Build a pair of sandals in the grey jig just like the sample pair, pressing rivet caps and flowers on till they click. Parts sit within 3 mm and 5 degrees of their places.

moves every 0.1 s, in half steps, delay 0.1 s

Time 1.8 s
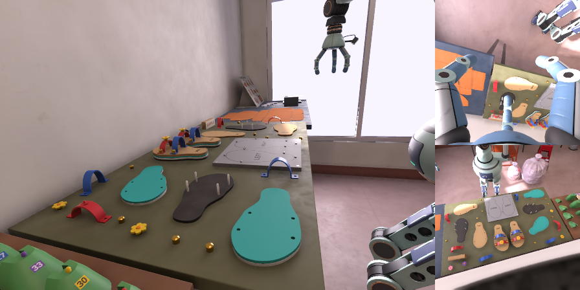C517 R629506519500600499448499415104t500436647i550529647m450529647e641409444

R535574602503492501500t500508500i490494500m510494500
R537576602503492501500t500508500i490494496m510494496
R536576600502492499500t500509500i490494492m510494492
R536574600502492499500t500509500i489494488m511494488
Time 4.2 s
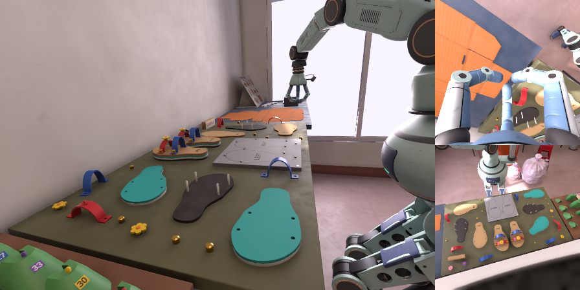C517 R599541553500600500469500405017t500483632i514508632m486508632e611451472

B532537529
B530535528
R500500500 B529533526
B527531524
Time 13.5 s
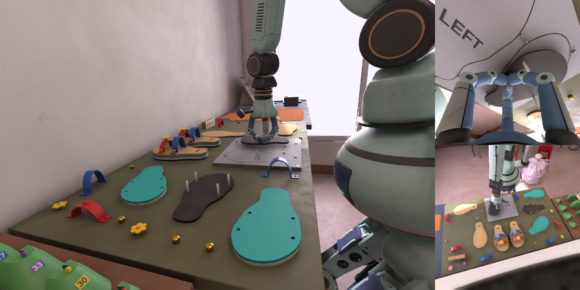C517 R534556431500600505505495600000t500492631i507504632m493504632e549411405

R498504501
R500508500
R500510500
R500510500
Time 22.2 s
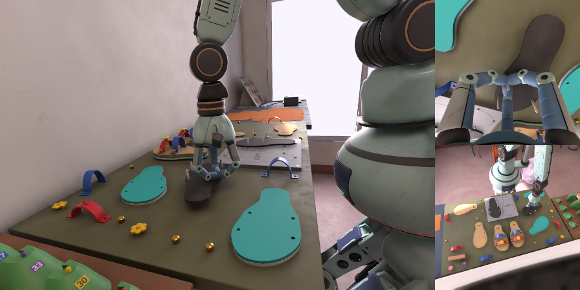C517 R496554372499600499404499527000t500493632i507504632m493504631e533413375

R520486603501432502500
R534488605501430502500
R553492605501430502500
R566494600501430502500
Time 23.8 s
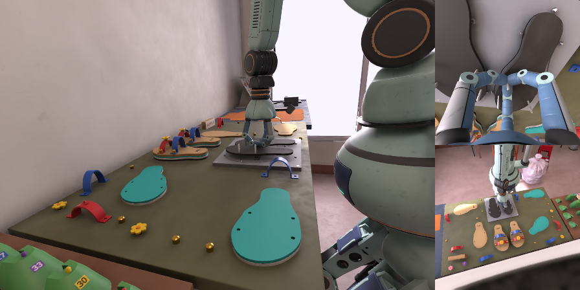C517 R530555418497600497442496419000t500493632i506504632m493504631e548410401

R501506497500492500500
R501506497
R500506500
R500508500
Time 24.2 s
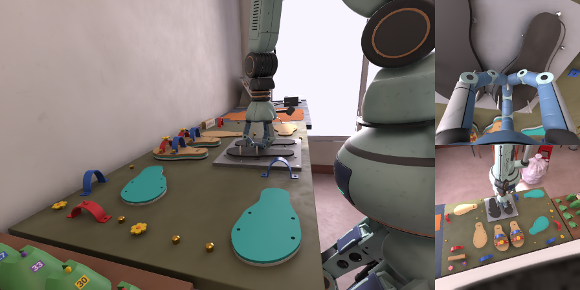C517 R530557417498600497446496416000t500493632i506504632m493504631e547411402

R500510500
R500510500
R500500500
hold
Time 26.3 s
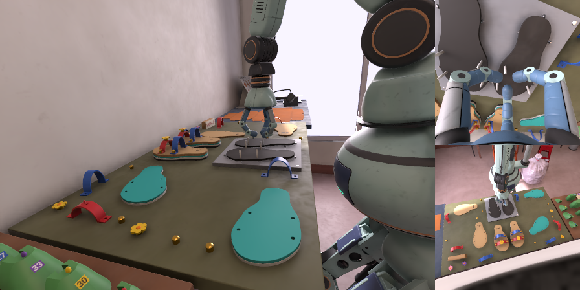C517 R530546417498600497446496416020t500482632i516509633m485509632e555404395

R511502483
R524508466501498497500
R526516464503498497500
R514516478
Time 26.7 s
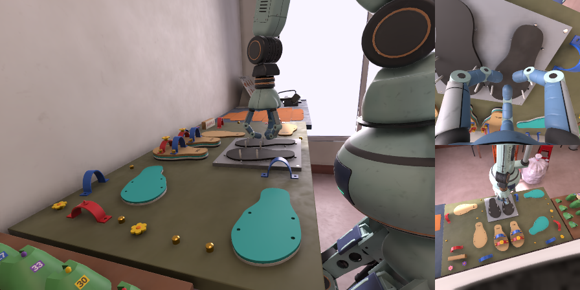C517 R534548413499600498446497416020t500482632i516509633m485509632e555404394

hold
hold
hold
hold
R505514490497500492500
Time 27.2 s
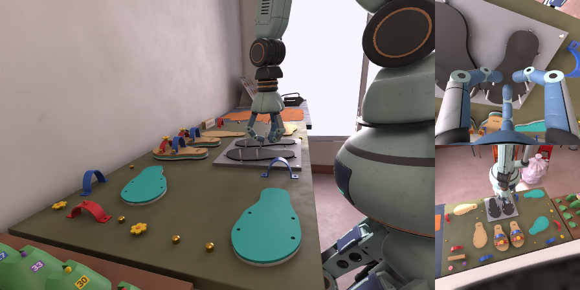C517 R535549411499600498446498416020t500482632i516509633m485509632e554404393

R508526480493500486500
R506530479493500486500
R504528482495500487500
R504522488497500492500
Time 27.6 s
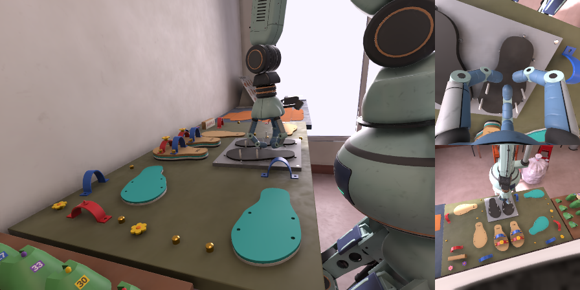C517 R536554408507600494446499416020t500482632i516509633m485509632e548408396

R501516496
R497510499
R497508497
R496506495
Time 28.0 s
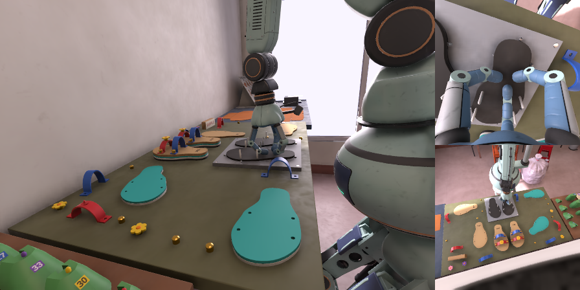C517 R536558406510599493446500416019t500482632i516509633m485508632e544411398

R496506495t500500501
R498508494m499502502
R499508496m498502503
R499506498m498502502
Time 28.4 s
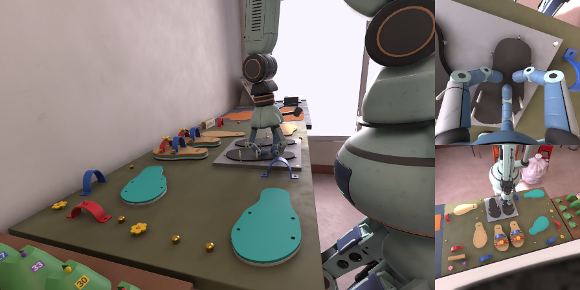C517 R536559405510599494446500416019t500482633i516509633m485508632e542412398

R500502500
R500496500
R500486500
R500474500
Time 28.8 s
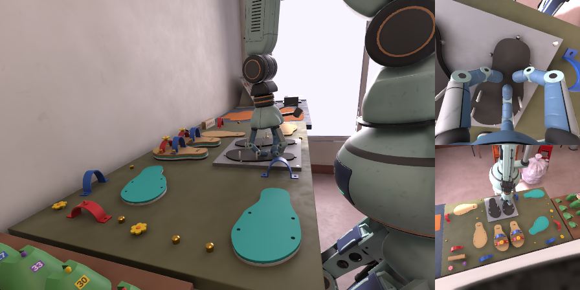C517 R536558405510599493446500416020t500482633i516509633m484509633e544411397

R498466501
R493468504m501500500
R490474508
R492484507
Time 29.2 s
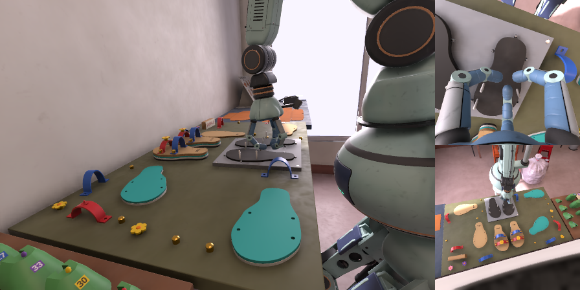C517 R535551405510599493446500416020t500482633i516509633m484510633e549406393

hold
hold
hold
R499494498
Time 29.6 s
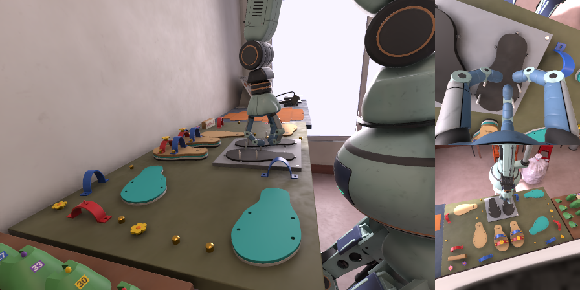C517 R534550406510599493446500416020t500482633i516509633m485509633e550406393

R499484498
R500478500
R502478499
R500486500
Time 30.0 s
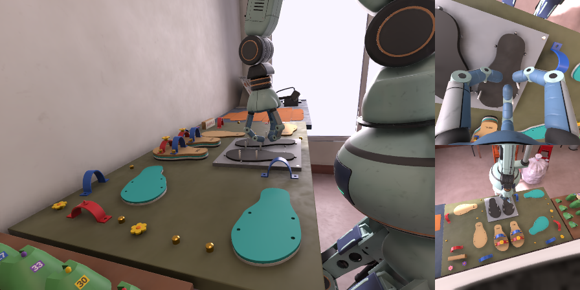C517 R534546406510599493446500416020t500482633i516509633m485509633e554403390

hold
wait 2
Rm499500500
Rt500492506i507504506m493503506
Rt500477513i524513515m476513515
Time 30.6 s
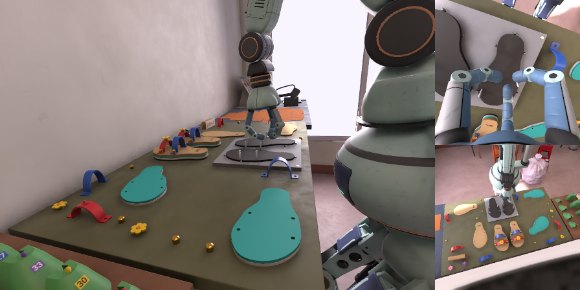C517 R534545406510599493446500416020t500482633i516509633m484509633e554403390

Rt500453515i540523515m460523515
Rt500447508i546527507m454527507
Rt500461501i532518500m468519500
Rt500479497i519511497m481511497
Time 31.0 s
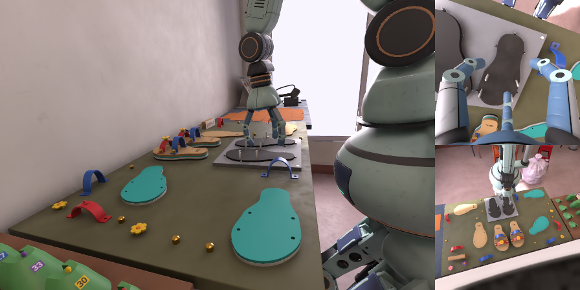C517 R534545406510599493446500416120t500431649i559534649m441534649e554403390

hold
hold
R491496492500502500500t500505500i497498500m503498500
R480494484500504500500t500508500i496498500
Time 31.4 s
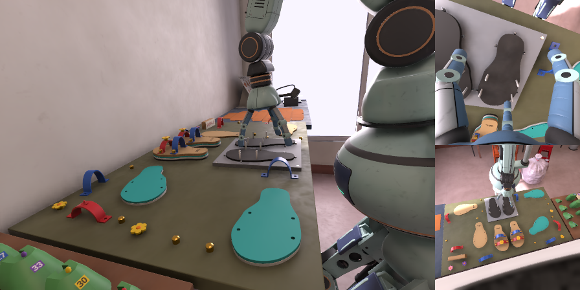C517 R534545406510599493446500416142t500418647i571541647m429541647e554403390

R459496466503508501500t500505500i496498500
R440498447503512503500t500503499i497498499m503498499
R427502422503514503500t500502499i497498499m503498499
R424506401503516503500t500502500m503498500
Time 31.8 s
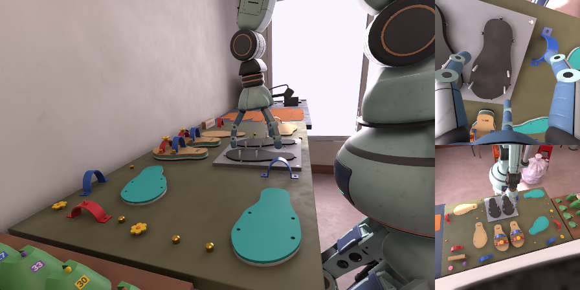C517 R525544399509599495441501419135t500425647i566538647m434538647e552403386

R431510384501516504500t500506502i490494503m509495503
R442514374501516504500t500501500i499500500m501500500
R462516369501516504500t500505501i491495502m509495501
R478518368501516504500t500497499i504502499m497502498
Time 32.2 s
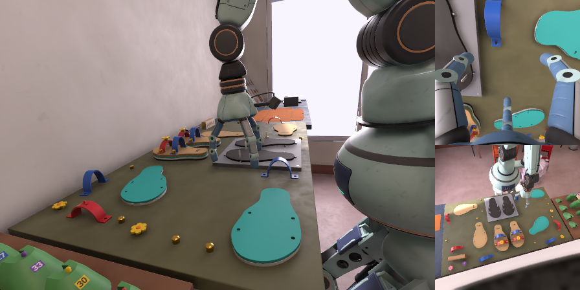C517 R509547371507600497431503428123t500429647i560534648m440535648e543407374

R498518370499518504500i504502499
R515518377499518504500t500497499
R529518388501516504500
R540518400501516504500
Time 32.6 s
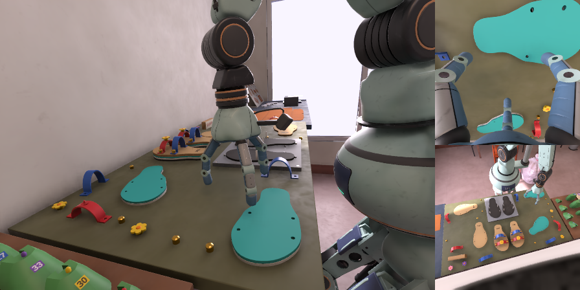C517 R510551344503600499422502438128t500427647i562536647m438536647e539410360

R542518420499516504500
R538516438499512504500
R529514461501508502500
R518510477500506500500
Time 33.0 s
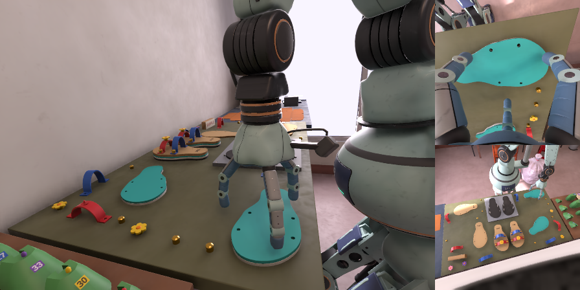C517 R517554329500600500416500446129t500427647i563536647m438536646e540411352

R508506491
hold
hold
hold
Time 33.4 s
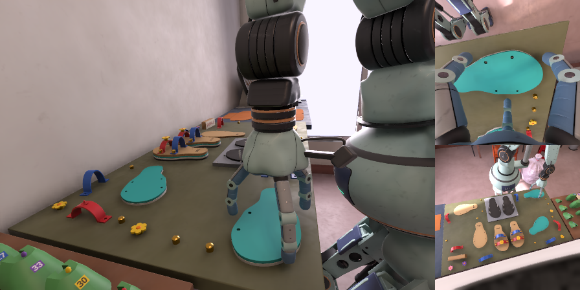C517 R519555326500600500415500448129t500427647i563536647m438536646e539412349

R498506501
R495512504
R497516503498498501500
R498516501
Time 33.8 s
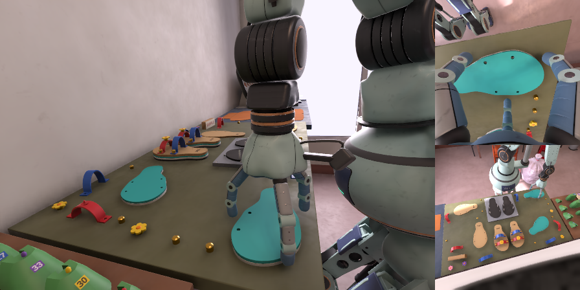C517 R519557327500600500415500448129t500427647i563536647m438536646e538413349

R500514500500500500500
R500510500
hold
hold
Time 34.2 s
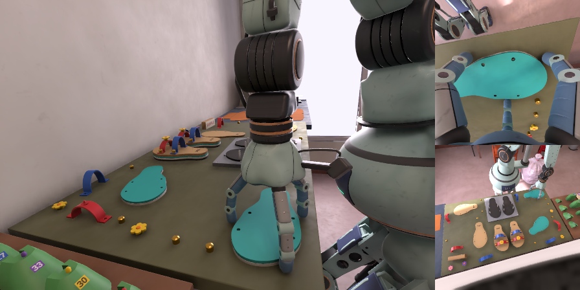C517 R519560327500600499415500447129t500427647i563536647m437536646e536415348

hold
Rt500507500i496498500m505497500
hold
Ri496498500m505497500
R500502500i496498500
R499506498t500499501i497498501m504497501
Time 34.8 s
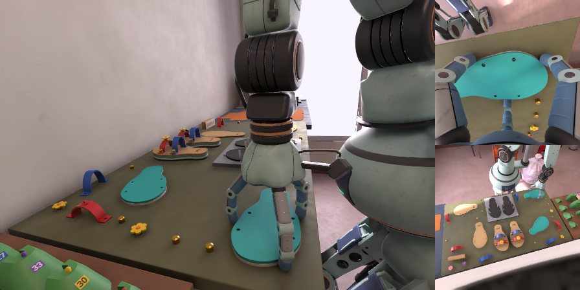C517 R519560327500600500415500447119t500433646i559534647m441534646e536415348

R500510500t500503502i492495502m509494502
R500510500t500508502i488493502m515492502
Ri487493502
Rt500509500i486492501m516492501
R500510500m515492501
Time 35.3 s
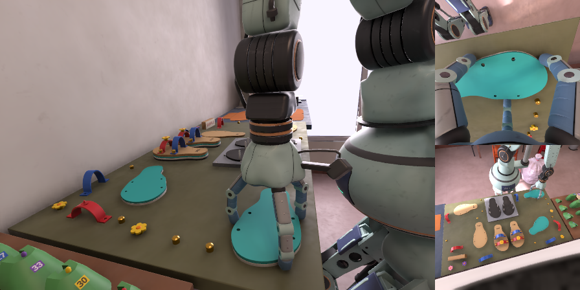C517 R519559326500600500415500447117t500433647i558533647m442533646e536415348

R500508500
hold
hold
R500496500
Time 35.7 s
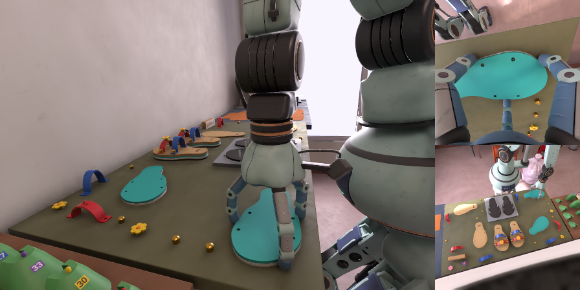C517 R519559326500600499415499447116t500433647i558532647m442533646e536415348

R500490500
R500482500t500508501i487495501m514493501
R501472502
R497466510500506500500i488496501m513493501
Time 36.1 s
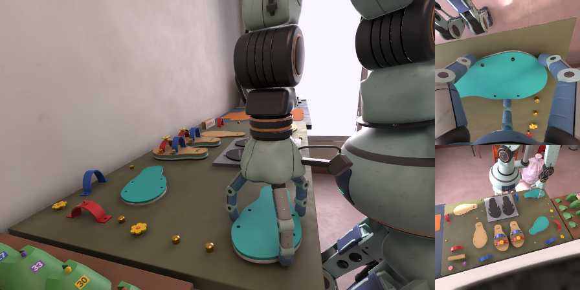C517 R519557327500600499415500447116t500434647i558532647m442533646e539412350

R493466522500514500500t500507501
R486468545500528500500i489496501m512493501
R478468567500540500500m512494501
R475470587502550499500
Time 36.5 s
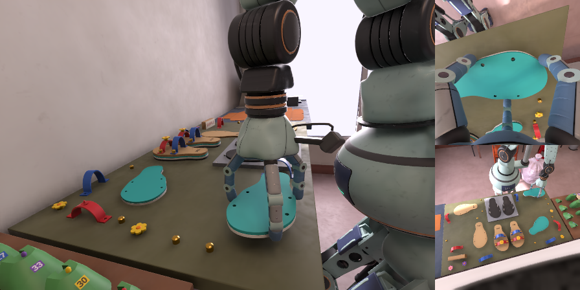C517 R516549334500600499408499461116t500434647i558532647m442533646e544407358

R474474602502556499500
R476480610500558500500
R482488614502558499500
R490494620502558499500
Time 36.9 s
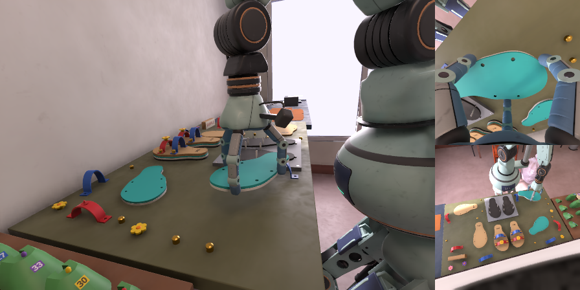C517 R511544356500600499400500503116t500434647i558532647m442533646e548404370

R496498620502558499500
R505502621502560499500
R513506618503558501500
R520508616503558501500
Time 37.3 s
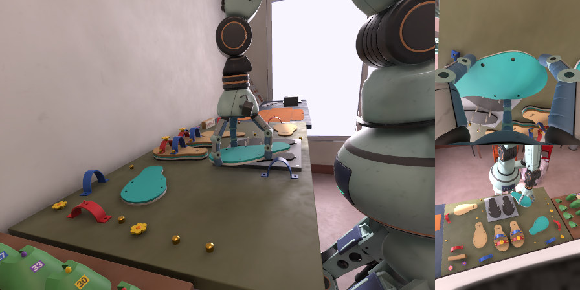C517 R511544382500600498411501546116t500434647i558532647m442533646e549404380

R525508610504556499500
R527510597504552499500
R525510578502546499500
R516508554502532499500
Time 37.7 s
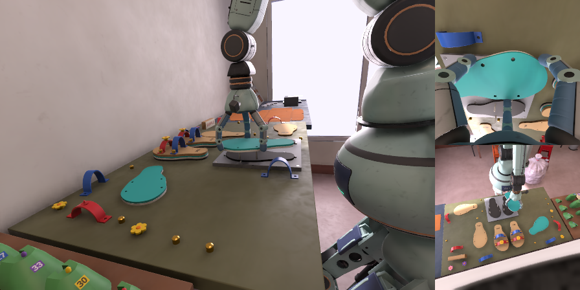C517 R516546404500600499437501577116t500434647i558532647m442533646e550405389

R511506532502518499500
R505504513502508499500
R501502504
hold
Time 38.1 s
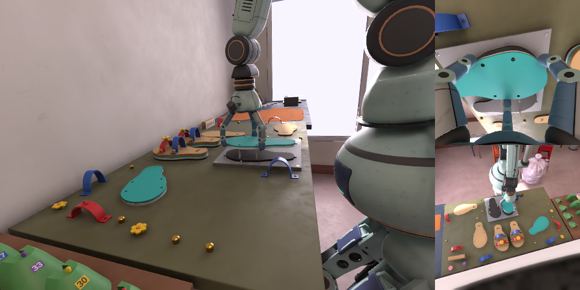C517 R518547410500600500447500585116t500434647i558532647m442533646e549406391

hold
R500502500
R500506500500502500500
R499508503
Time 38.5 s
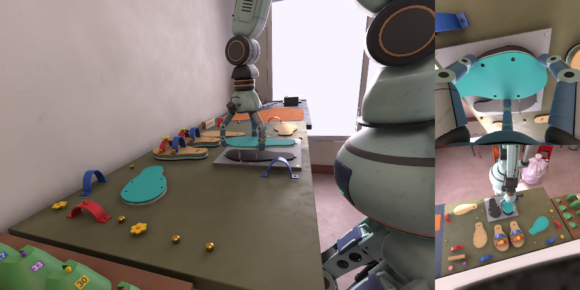C517 R518547410500600500447500585116t500434647i558532647m442533646e549406391

R501510502
R500512500
R499512498
R500512500
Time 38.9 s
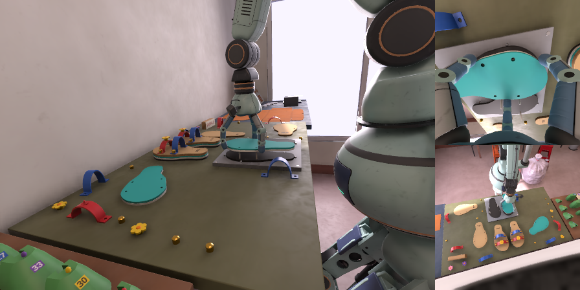C517 R518550410500600500448500585116t500434647i558532647m442533646e546408392

R500510500
R500510500
R500510500i488497501m512493501
R500512500500502500500
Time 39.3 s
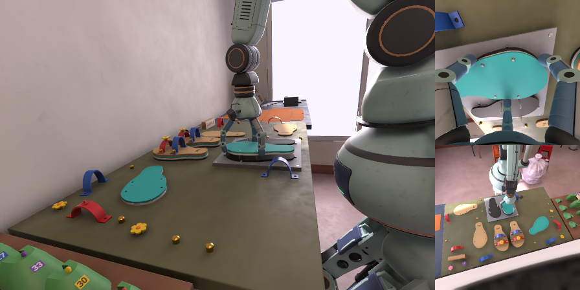C517 R518552410500600500448500585116t500434647i558532647m442533646e544409394

R498512501
R500510500
R500510500
R500510500
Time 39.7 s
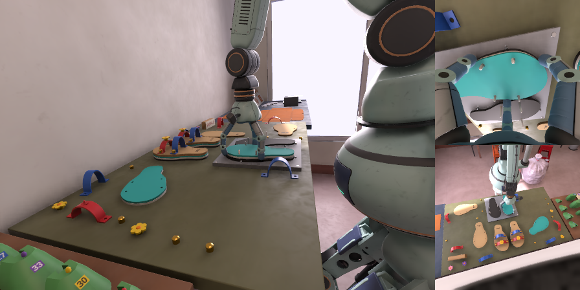C517 R518555410500600500448500586116t500434647i557533647m442533646e542411395

hold
hold
R500500500t500505501i492497501m509496501
R500498500t500502500i497499500m503498500
R500492500t500499500i501501500m499500500
